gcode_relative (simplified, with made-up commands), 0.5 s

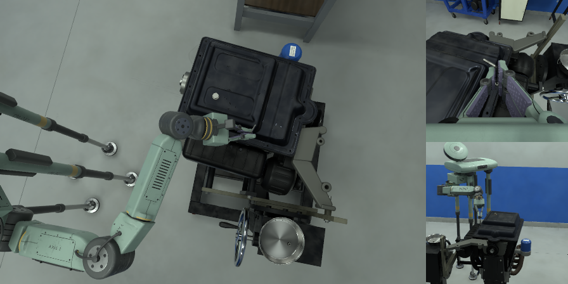R 392 732 1033, 43 68 -60, 84 -54 0, 4. Camera 476 552 1885, -14 9 -99, 56 83 0

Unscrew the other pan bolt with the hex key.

G91 G1 X-2.9 Y2.6 Z0.0 A-0.3 B0.0 C-33.3 S0.0
